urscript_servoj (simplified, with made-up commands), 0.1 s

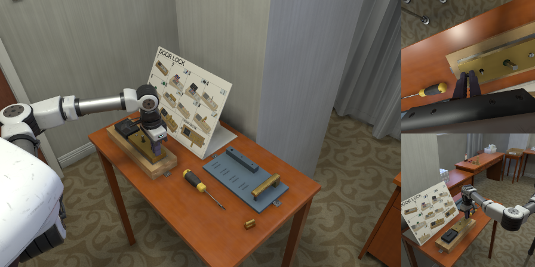R joints -60 94 90 108 86 88 160, 716 49 81, -1 0 -100, 46 89 -1, 8. Torso joints 628. Base. Camera 79 -504 865, 65 38 -65, 48 -88 -4
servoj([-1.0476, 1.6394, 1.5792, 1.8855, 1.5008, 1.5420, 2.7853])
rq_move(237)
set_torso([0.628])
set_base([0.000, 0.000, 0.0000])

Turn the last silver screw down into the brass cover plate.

servoj([-1.0478, 1.6405, 1.5777, 1.8846, 1.5021, 1.5416, 2.7807])
rq_move(214)
set_base([0.000, 0.000, -0.0002])
